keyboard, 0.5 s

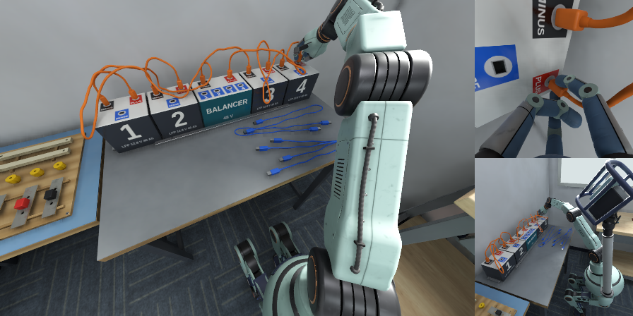R 278 300 763, -14 75 65, 6 -65 76, 22, tips 0 28 102, 15 3 149, -11 8 149. Base. Camera 448, 0 81 59, 100 0 0

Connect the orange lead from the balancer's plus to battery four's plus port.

> z14 index 27 7 6 middle -23 13 6
